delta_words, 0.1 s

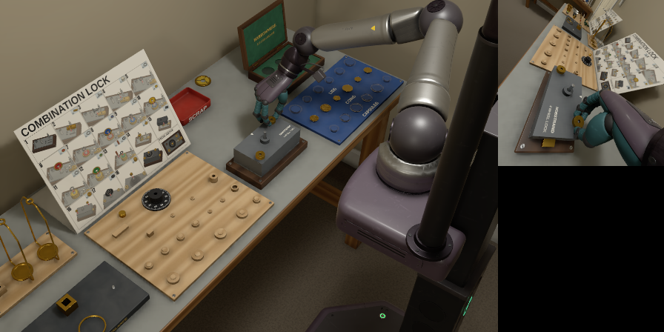R 68 1188 1350, 0 100 -1, -85 0 -52, 15, tips 11 31 124, 25 61 125, 6 63 125, -10 43 56, -22 42 51. Base. Camera 1272, 0 71 70, 100 0 0

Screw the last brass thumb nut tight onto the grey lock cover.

R right 0 cw 1 close 15t514524490i496487495m499488494r500500500l500500500 B500500500
